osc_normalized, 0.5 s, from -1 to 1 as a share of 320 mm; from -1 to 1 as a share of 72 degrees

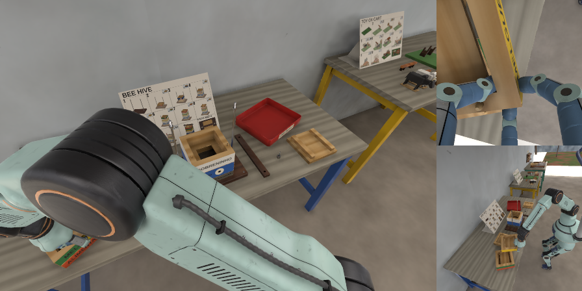R 434 385 908, 16 -9 -98, -87 46 -18, 21, tips 0 -20 146, 16 9 145, -15 9 145. Base. Camera 40 167 1521, 57 -37 -74, -54 -84 0

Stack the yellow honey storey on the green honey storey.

[0.093, 0.278, -0.117, -0.003, 0.001, 0.057, 0.91, 0.000, 0.000, 0.000, 0.000, 0.000, 0.000, 0.000, 0.000, 0.003, 0.000, 0.000, 0.000]
